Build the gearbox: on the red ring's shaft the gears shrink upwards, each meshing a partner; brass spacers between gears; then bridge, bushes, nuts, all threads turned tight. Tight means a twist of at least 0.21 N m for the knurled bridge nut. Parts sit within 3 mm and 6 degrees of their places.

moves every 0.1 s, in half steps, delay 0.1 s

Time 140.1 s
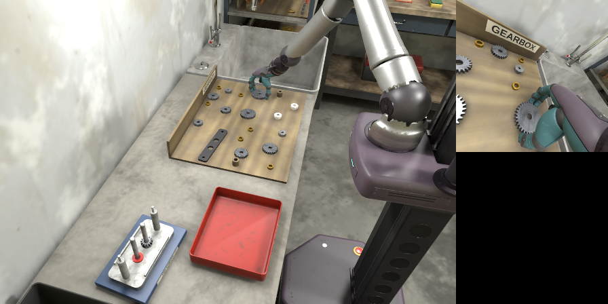C543 R534705561499600501433499574058t514509624i524582625m507582625r490540566l479539560e589581505

Rt501501500i500499500m500499500
Rt501507500i500497500m500498500r500500499l500500499
Rt501513500i500493500m500495499r500500497l500500497
Rt501518498i499492499m500493498
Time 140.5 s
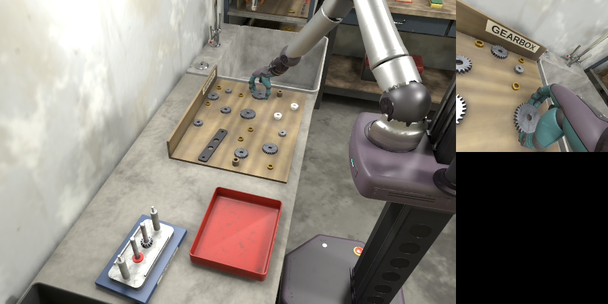C543 R534705561499600501433499574056t515510624i524580625m507581625r490540565l479539558e589581505

Rm500493498r500500497l501500497
R500494500t501518498i499492499m500491498r500500497
R500486500r500500497l501501498
R500474500r500500497l500500498
R502464498l500500498
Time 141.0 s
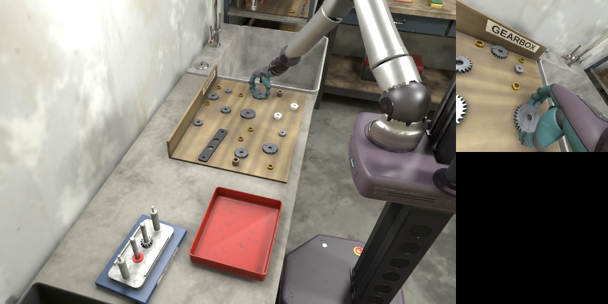C543 R534704561499600500433499574054t515511624i524580625m507580625r490540560l479540555e590580505

R502456498r500501497l500500498
R502452498
R502464498
R502480498r500501499l500501499
